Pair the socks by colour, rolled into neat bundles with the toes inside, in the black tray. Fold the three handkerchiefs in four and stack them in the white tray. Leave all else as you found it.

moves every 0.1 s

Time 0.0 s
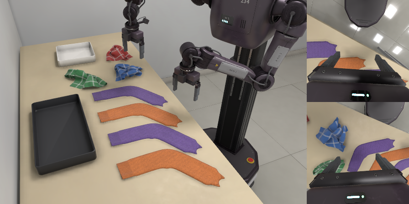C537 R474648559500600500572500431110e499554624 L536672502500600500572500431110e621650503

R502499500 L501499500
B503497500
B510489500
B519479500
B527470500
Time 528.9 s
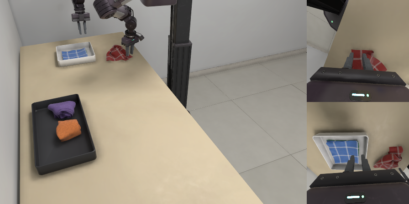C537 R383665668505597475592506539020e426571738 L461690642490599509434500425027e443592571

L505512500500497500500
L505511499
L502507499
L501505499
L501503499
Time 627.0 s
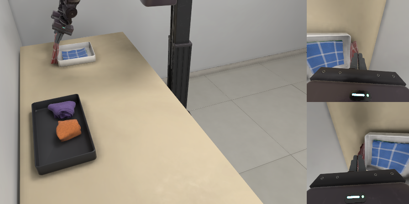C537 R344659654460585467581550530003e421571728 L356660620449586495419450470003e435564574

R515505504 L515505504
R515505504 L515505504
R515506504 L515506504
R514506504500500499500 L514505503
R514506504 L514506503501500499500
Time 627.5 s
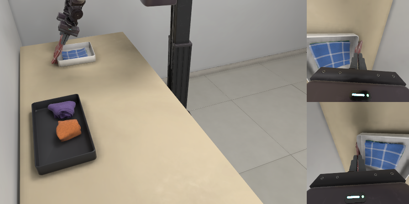C537 R351662656461586468582549530003e423572732 L362663623450586495418451470003e435564573

R514506504 L515507504
R514507503 L514508504
R514508504 L514508504
R513509504500500499500 L514509503500500499500
R513509503e500501500 L513509503
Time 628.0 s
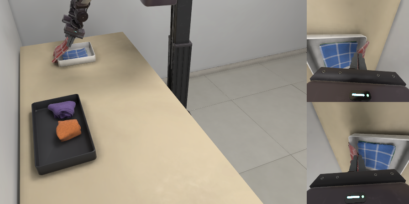C537 R358667659461587468583548530003e426573736 L369667625451587496418452470003e436567572

R513509503501500499500 L513509503500500499500e500504504
R512509503 L513510503501500499500e500504504
R512511503501500499500 L512511503501500499500
R511511503 L511511503
R507506502 L507506501
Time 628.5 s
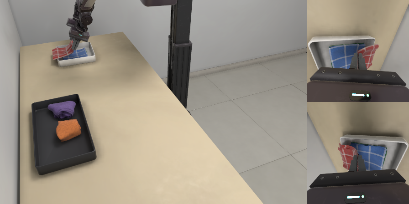C537 R365674661463588469583546531003e427574737 L376674628453588497417454469003e436570574

hold
hold
L501499499
hold
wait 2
L501498500
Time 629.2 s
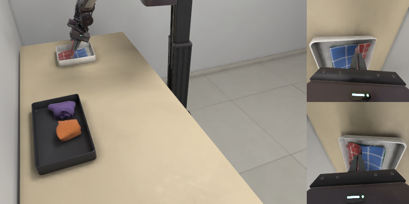C537 R365674661463588469583546531003e428575737 L377675628453588497417454469003e436570574

hold
hold
hold
R504503500500500499500 L505503501
R508507501 L508507502500500499500
R510508502 L509509502
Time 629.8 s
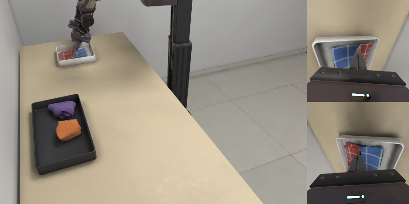C537 R367676662464588469584545531003e428575737 L378677629454589497416455469003e436571574

R510508503 L509508502
R510509502500500499500 L510508502501500499500
R510509502 L511509502
R510509503501500499500 L511510502501500499500
R511509503501500498500 L511510503501500498500
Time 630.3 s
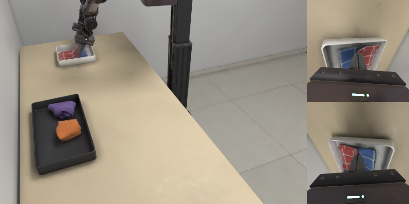C537 R372682664466589470585543531003e429577738 L383682630456590498415457469003e437575575

R512509503501500498500 L512509504
R512509503501500498500 L512508504500500498500
R511507503501500498500 L511507503501500498500
R510506503501500498500 L510506502501500498500
R510505502500500498500 L510506501501501498500e500502504
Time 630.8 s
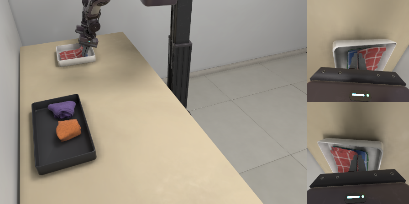C537 R377687666470591471586539532003e430579739 L389687632459591499414461468003e437578575

R509504502500500498500 L509504502501501498500
R506502501 L505502501
hold
L501499499
hold
R501499499501500500510 L501499499500500500510
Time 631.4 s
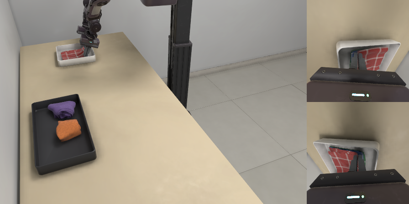C537 R379688666471591471587538532003e430579739 L390688633461592500413463468003e437578576

R501499500501500500506 L501499499500500500506
hold
hold
hold
R501499499
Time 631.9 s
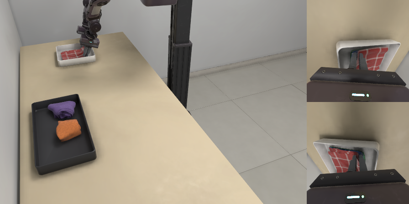C537 R379688666471592472587537532007e430579739 L390688633461592500413463468007e437578576

R501498499500500500506 L501499499500500500507
L501498499
R501498499500500500507 L501497499500500500508
R502497500500500499500 L502497500
R503495500500500499508 L503496500501500499500
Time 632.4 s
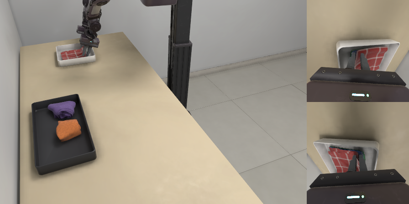C537 R379687666472592472587536532007e430579739 L391687633461592500413463468015e437578576

R503494500501500498500 L504495500501500498500
R504494500501500498500 L504494500501499497500
R505493500501500496500 L505493501501500496500
R506492501502500494500 L506491501502500494500
R506490501502500494500 L507490501503500493500
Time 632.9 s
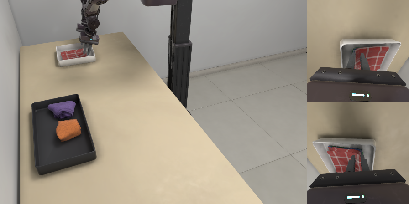C537 R381683667479594474590529533015e430577739 L393683634469595502410472467015e437576574

R506489501503500494500 L506489501502500494500
R505487501503500493500 L505487500502500494500
R504484500502500493500 L504485501503500494500
R504483500502500494500 L503484500502500494500
R503482500503500494503e491490491 L503482500502500494503
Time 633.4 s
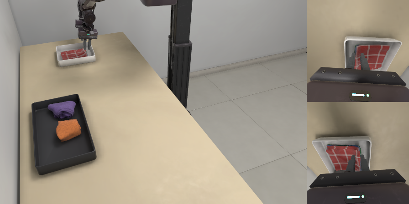C537 R383676667491597478593516534015e428573738 L394676634480598506407483466015e437572571

R502481500503500494500 L503481499502500494500
R502481499502500494504 L502481499502500494505
R502481499502500494500 L501480499502500494500
R501481500502500495500 L501481499502500495500e498489501
R501488499 L501488499501500497500
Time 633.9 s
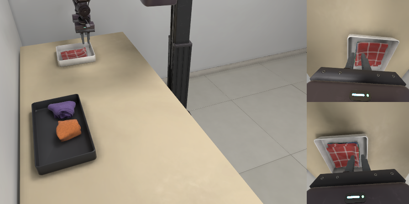C537 R383666668500598482594506534019e425568735 L395666634490599510406494466020e436567569

R501495499 L502496500
hold
hold
R509492502500500500518 L511492497500500500518
R517484505500500500536 L522484494500500500536
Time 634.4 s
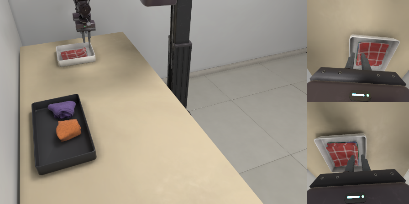C537 R385663668501598482594505534019e425567736 L398663634491599510406495466020e436565568

R521481507 L526480493
R521481507500500500540 L526481494500500500540
R520481507500500500540 L525482494500500500540
R519482507500500500540 L524483494500500500540
R519482507500500500532 L524482495500500500540
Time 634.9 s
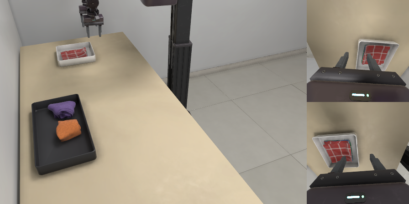C537 R396653673500598482594506534081e432564745 L411653631491599510406495466060e439561558

R520481507500500500536 L525481495500500500540
R521481506e506496506 L526482494500500500540e504489490
R519483506e509491509 L524483494500500500540
R512490504e505494505 L514490496
R504496501 L505497498
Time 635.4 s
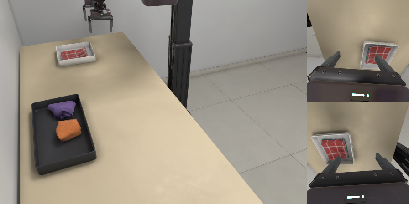C537 R405645676500598482594506534110e438560751 L422646629490599510406494466110e441556553

hold
R500500499
hold
hold
hold
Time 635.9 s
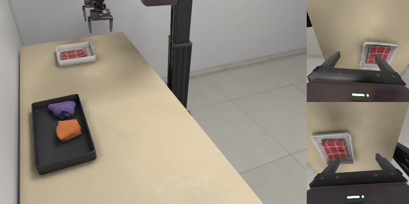C537 R404645676501598482594506534110e438560751 L421646629491599510406495466110e441556553

R503498499 L502499500
R502499499
hold
hold
hold
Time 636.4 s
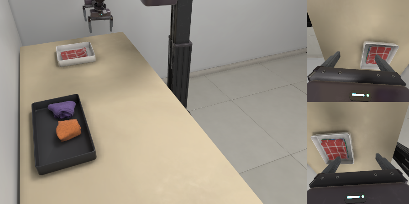C537 R404645676501598482594506534110e439560751 L421646629491599510406495466110e441556553

hold
hold
hold
hold
hold
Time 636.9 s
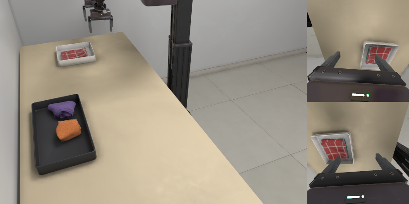C537 R404645676501598482594506534110e439560751 L421646629491599510406494466110e441556553

done
